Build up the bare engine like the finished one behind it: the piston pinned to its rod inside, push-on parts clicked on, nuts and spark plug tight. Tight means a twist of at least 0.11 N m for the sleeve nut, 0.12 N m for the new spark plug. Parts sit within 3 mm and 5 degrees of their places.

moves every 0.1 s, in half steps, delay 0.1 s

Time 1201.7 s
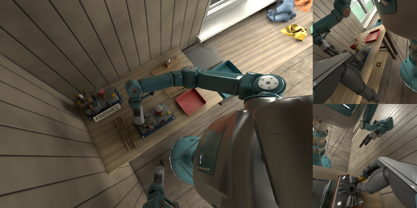C570 R469698296500600497505497400020t516531625i525567626m507567626e532656342 L495706232500600500496500400064t515507624i515400625m507456575e537693168

R476500478i498495499m500498499
R506502474
R532500479i500499500
R547500492e533520539
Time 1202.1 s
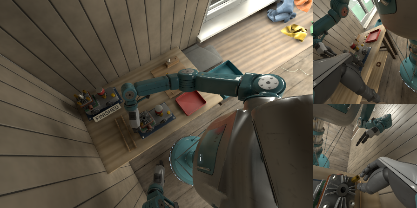C570 R465698293500600497505497400017t515531625i523564625m506563625e528654336 L495706233500600500496500400064t515507624i515400625m507456575e537693168

R551500507
R544502515
R522500523t504504499
R494500526
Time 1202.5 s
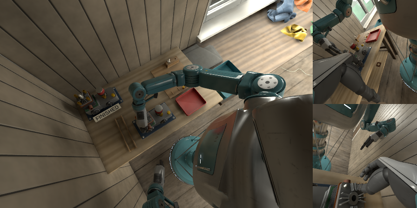C570 R475698294499600498505498400018t513530625i524563626m507563625e535657344 L495706233500600500496500400064t515507624i515400625m507456575e537692168

R467500522t501500500
R453500508
R444500496
R456502485m499493499
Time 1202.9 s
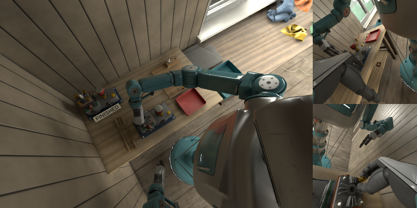C570 R469698296500600497505497400021t515531625i525566626m507566626e532655342 L495706232500600500496500400064t515507624i515400625m507456575e537692168

R476500478m499498500
R506500477i499497499
R532498479i500499500m500501500
R548500488t502504499
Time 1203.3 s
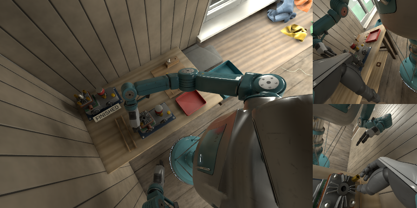C570 R466698293500600498505498400023t511525625i524563625m506563625e528653336 L495706233500600500496500400064t515507624i515400625m507456575e537692168

R557500499t507509499
R544500515t505507499
R520500523t503507499
R492500527t500501500
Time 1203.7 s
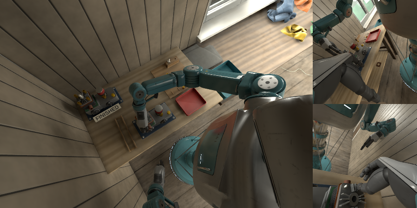C570 R475698294499600498505498400017t516531624i524563626m506563625e535658344 L495706233500600500496500400064t515507624i515400625m507456575e537692168

R468500521t499499500
R453500508t499498500
R444502496
R457502486m499493498
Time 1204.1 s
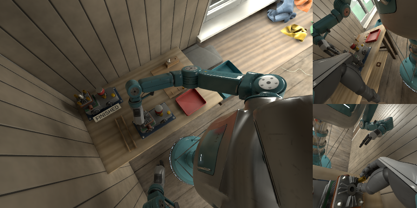C570 R470698296500600497505497400020t515531624i524564626m507568627e532656342 L496706232500600500496500400064t515507624i515400625m507456575e537692168

R476500478m500498499
R506500477i499497499
R532500479i499500499
R547500492e532522541
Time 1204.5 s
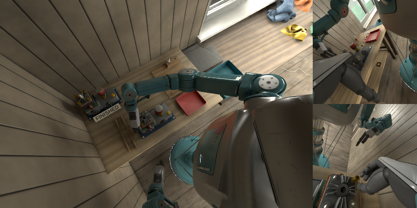C570 R466698292500600498505498400017t515530624i524563625m506563625e528653336 L495706232500600500496500400064t515507624i515400625m507456575e537692168

R552500506i500501500
R544500509
R523500503t504504499
hold
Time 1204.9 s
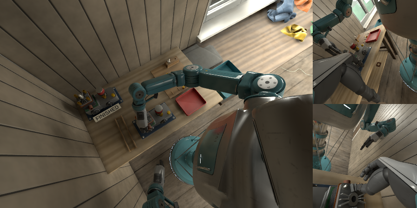C570 R474698293499600498505498400019t513529624i524564625m506563625e535658344 L495706233500600500496500400064t515507624i515400625m507456575e537693168

R500500500t501500500
Rt499500500
hold
R499500502
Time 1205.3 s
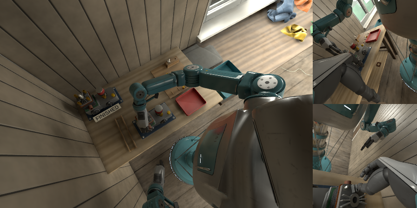C570 R475698293500600498505498400018t515530624i524564625m506563625e535658345 L495706233500600500496500400064t515507624i515400625m507456575e537693168

R497500513
R494500523
R478500524
R459500516
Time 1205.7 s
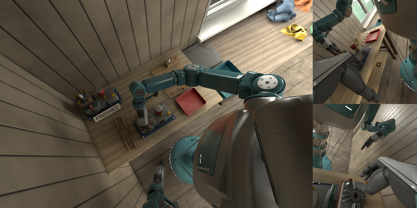C570 R474698296500600497505497400018t515530624i524564625m506563625e536658345 L495706233500600500496500400064t515507624i515400625m507456575e537693168

R446500503
R447502493
R465502483i499496499m499496499
R492500475i499495499m500499500
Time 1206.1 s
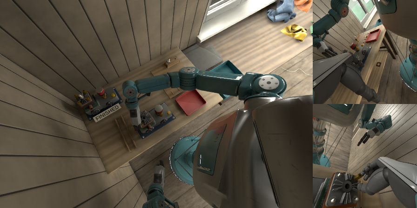C570 R465698295500600497505497400019t515530624i524566626m506563625e529653338 L495706232500600500496500400064t515507624i515400625m507456575e537693168

R522500476
R541500484m500501500
R550500499
R550500512t503501500i500501500
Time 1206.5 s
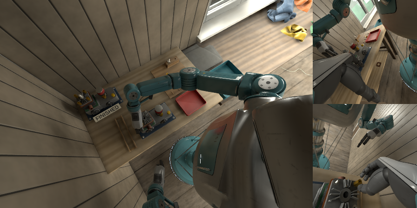C570 R469698292499600498505498400020t511528624i524563625m506563625e530655339 L495706233500600500496500400064t515507624i515400625m507456575e537693168

R533500519t506504500
R508500525
R478500524t500501500
R458500517
